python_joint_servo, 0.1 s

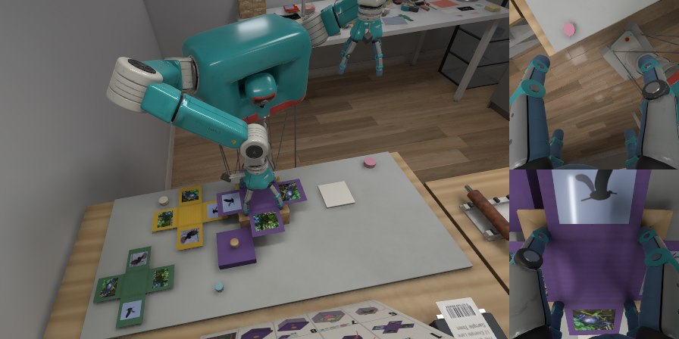R joints 113 55 -119 109 110 -54 -53, 438 -214 75, 0 0 -100, -41 91 0, 126, tips 0 -69 123, 70 0 123, 0 70 123, -70 0 123. L joints 116 70 -74 114 -54 98 -18, 350 205 326, 0 0 -100, 0 -100 0, 126, tips 0 73 123, 73 0 123, 0 -73 123, -73 0 123. Torso joints 401. Base. Camera 911 -437 729, -64 29 -72, 49 87 -9
right.servo_j([1.970, 0.961, -2.083, 1.903, 1.915, -0.949, -0.926])
right.gripper.move(0.126)
right.move_thumb(0.000, -0.069, 0.123)
right.move_index(0.070, 0.000, 0.123)
right.move_middle(0.000, 0.070, 0.123)
right.move_ring(-0.070, 0.000, 0.123)
left.servo_j([2.025, 1.223, -1.289, 1.985, -0.950, 1.718, -0.314])
left.gripper.move(0.126)
left.move_thumb(0.000, 0.073, 0.123)
left.move_index(0.073, 0.000, 0.123)
left.move_middle(0.000, -0.073, 0.123)
left.move_ring(-0.073, 0.000, 0.123)
torso.move(0.401)
base.move(0.000, 0.000, 0.000)

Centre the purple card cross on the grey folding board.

right.servo_j([1.967, 0.962, -2.083, 1.901, 1.917, -0.949, -0.930])
right.gripper.move(0.122)
right.move_thumb(0.000, -0.068, 0.123)
right.move_index(0.069, 0.000, 0.123)
right.move_middle(0.000, 0.069, 0.123)
right.move_ring(-0.069, 0.000, 0.123)
left.servo_j([2.024, 1.222, -1.289, 1.984, -0.951, 1.718, -0.315])
